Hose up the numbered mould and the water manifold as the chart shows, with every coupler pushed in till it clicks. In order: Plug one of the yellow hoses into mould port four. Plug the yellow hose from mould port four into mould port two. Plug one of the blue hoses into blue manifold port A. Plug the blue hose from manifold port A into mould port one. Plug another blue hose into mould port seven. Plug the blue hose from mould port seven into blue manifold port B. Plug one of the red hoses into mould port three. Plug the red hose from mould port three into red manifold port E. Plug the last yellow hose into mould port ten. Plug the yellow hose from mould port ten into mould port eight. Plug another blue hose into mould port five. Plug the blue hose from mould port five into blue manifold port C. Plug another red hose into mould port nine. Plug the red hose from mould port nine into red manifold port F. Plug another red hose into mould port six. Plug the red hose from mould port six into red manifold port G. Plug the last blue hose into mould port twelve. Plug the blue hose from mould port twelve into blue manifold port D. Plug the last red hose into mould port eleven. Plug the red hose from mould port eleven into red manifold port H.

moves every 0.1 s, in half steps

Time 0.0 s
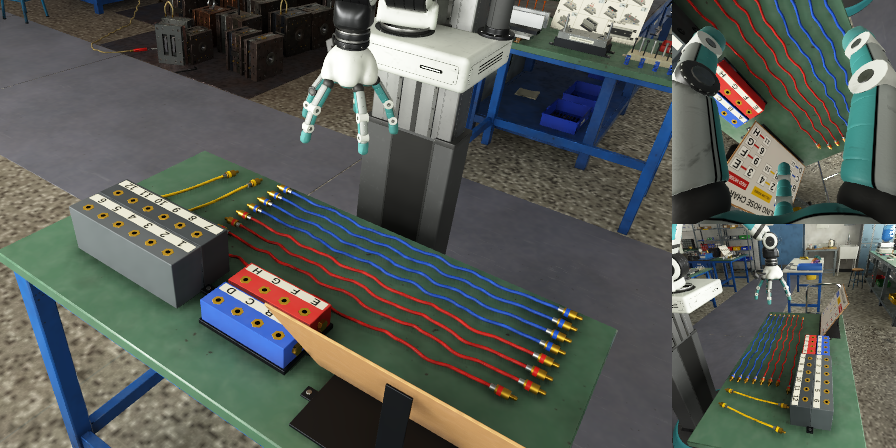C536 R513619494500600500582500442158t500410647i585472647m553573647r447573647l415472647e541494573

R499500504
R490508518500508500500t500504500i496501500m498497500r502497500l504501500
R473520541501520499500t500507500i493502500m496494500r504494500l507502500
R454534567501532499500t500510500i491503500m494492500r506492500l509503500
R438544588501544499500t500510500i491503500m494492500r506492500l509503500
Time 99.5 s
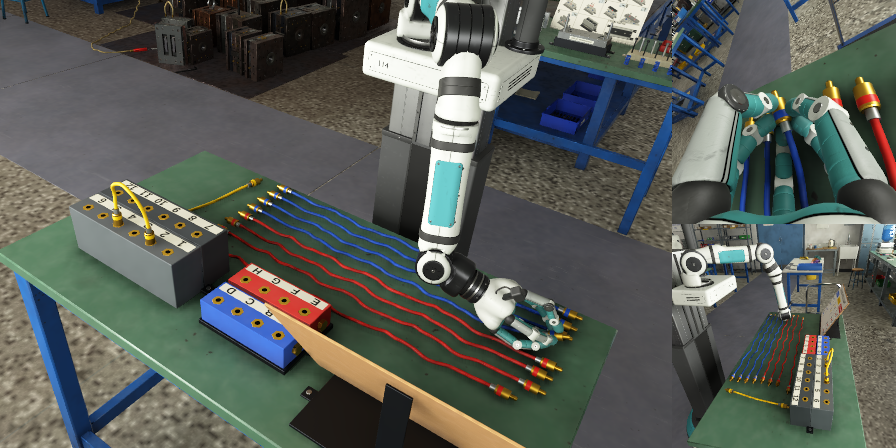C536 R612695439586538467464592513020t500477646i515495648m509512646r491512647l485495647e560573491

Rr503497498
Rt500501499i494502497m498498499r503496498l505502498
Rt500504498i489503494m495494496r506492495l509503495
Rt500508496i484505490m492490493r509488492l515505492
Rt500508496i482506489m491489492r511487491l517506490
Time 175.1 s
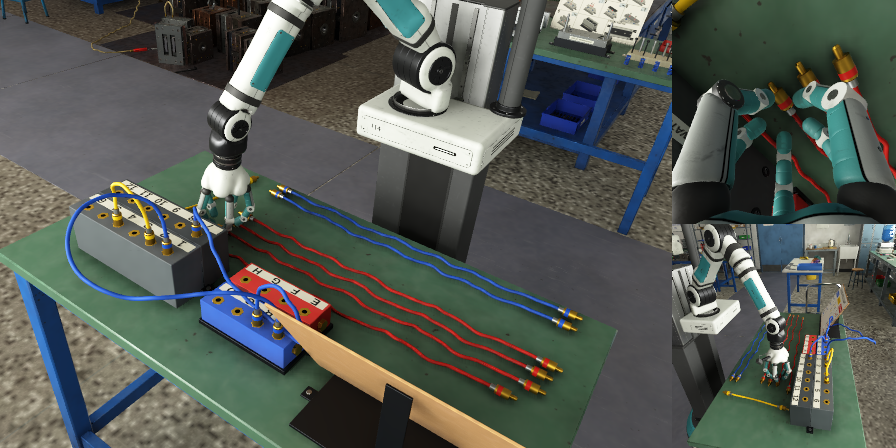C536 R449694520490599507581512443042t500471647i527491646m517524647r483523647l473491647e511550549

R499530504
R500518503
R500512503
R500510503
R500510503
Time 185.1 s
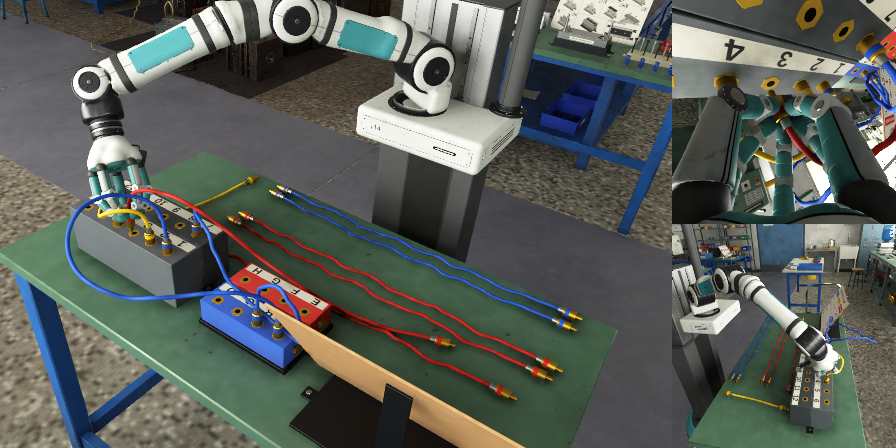C536 R411665479530578446531438428013t500479644i515494647m508509645r494509645l487498646e484585550

R513512507
R510514507
R508518506500500494500
R508520506
R510522504
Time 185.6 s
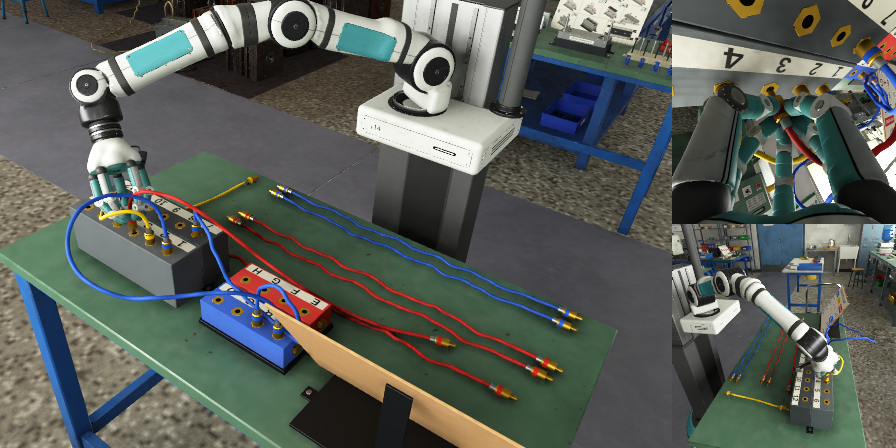C536 R411666479532579447529439427013t500479644i515494646m508509645r494509645l487498646e484587549

R511522506
hold
hold
hold
R510516504501502499500t500511494i475509483m485482485r513481485l525504484
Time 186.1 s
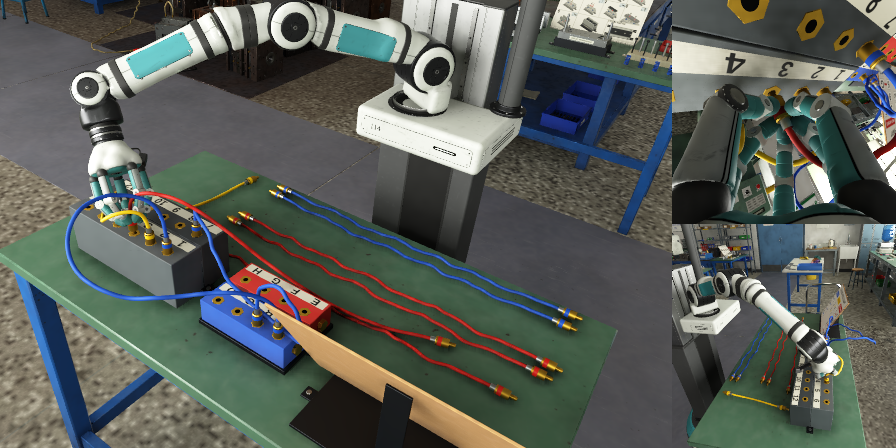C536 R411667479531579447530439427013t500479644i515494646m508509645r495509645l487499646e484587549

R511516503503502500500t500520487i464513470m478473472r520472472l536507470
R511520503t500522486i462513467m477471469r521470469l538508468
R511524503m478472469r520471469l537508467
R510530504
R510532504i462513467
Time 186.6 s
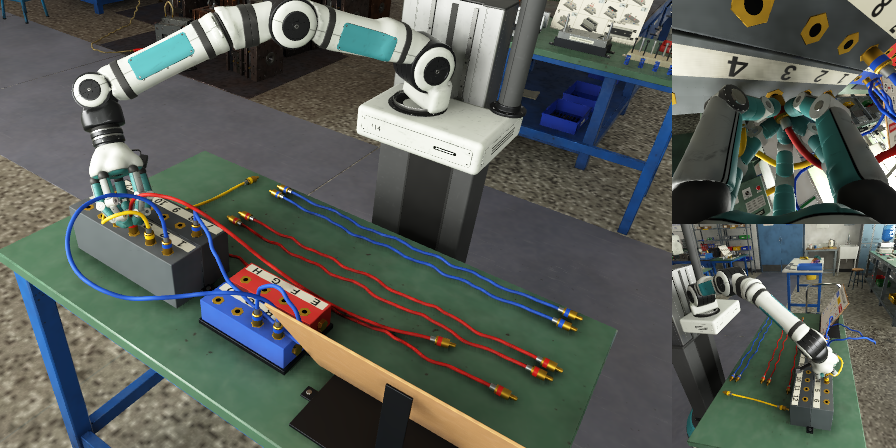C536 R411669479530580448531440426010t500481643i515494646m508508645r496508644l488500645e484587549

R511534503
R511538503
R511538503
hold
hold
R511524503
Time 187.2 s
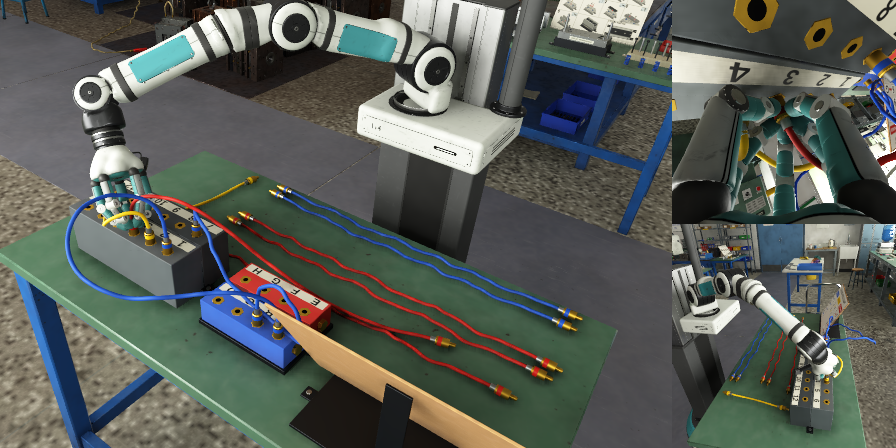C536 R411670479530580448531440426011t500481643i515495646m508508645r496508644l488500645e484588549

R511518503
R510512504
R510508504
R510506504
R510504504
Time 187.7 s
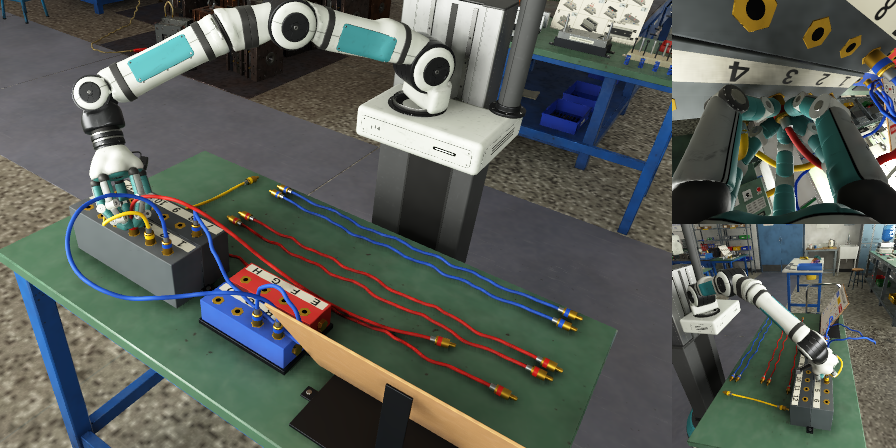C536 R411670479530580449531441426010t500481643i515494646m508507644r496508644l488499645e484587549

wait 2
Rt500519488i465513470m479475473r517474473l533507472
Rt500511495i480508485m489488488r508487488l518502487
Rt500500502i500501498m501505500r495504500l498496499
Rt500496503i507499500m506512502r491511502l490494501
Rt500496503i508499500m507512502r490512503l489492502
